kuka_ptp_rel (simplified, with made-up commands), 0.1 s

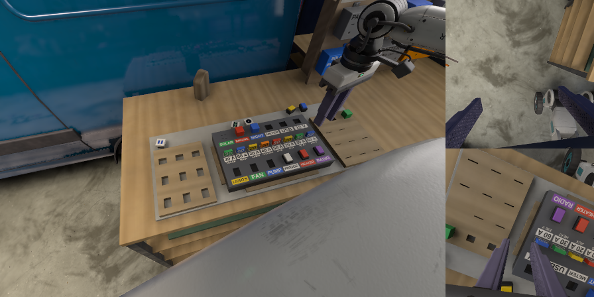R joints 70 90 -73 105 -90 88 13, 363 -487 94, -1 1 -100, -5 100 1, 35. L joints 121 79 -92 111 -73 114 -133, 349 400 276, 0 0 -100, 20 -98 0, 128. Torso joints 285. Base. Head -28 53. Camera 135 -34 504, 53 -28 -80, -47 -88 0

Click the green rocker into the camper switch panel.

R: PTP_REL {A1 0.03, A2 -1.63, A3 0.58, A4 -5.54, A5 -0.36, A6 0.70, A7 -6.58}
